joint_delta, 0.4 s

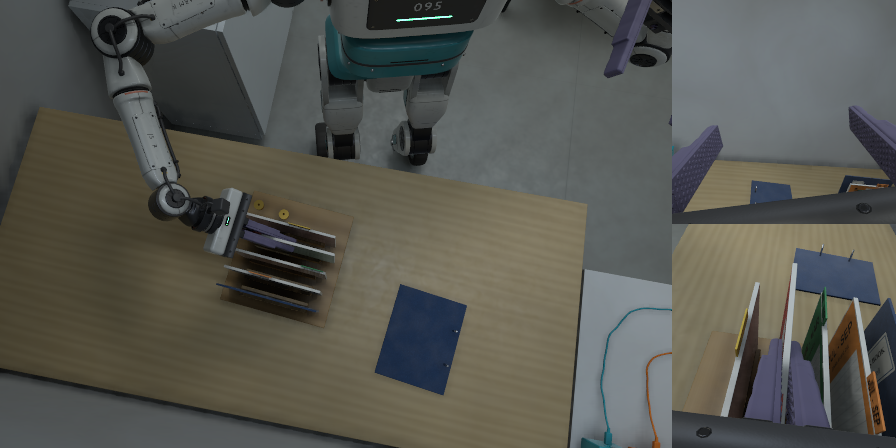R joints 75 76 -89 90 -39 55 -80, 499 -290 153, 27 76 -60, 94 -34 0, 5. L joints 31 53 40 144 -92 83 44, 383 263 519, 87 -48 -7, -43 -83 37, 128. Torso joints 375. Base. Camera 646 -198 1106, -19 1 -98, 8 100 0

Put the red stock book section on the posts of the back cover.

R550425492544431438637495 L500500501500500500500500 B500500500
